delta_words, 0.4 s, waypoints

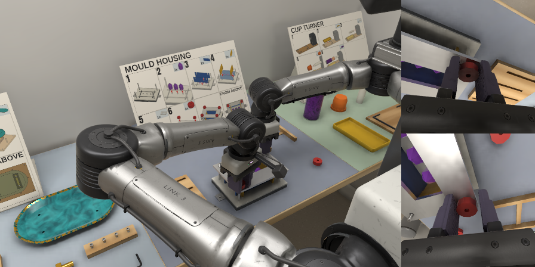R 169 612 778, 1 100 -1, -39 1 92, 31. L 95 612 625, 0 100 1, -73 0 -68, 26. Base. Camera 693, -1 59 81, 100 1 0

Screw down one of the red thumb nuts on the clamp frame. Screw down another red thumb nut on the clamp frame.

R left 14 up 1 near 1 tipleft 1 close 1 L near 1 tipaway 0 close 6 B500500500
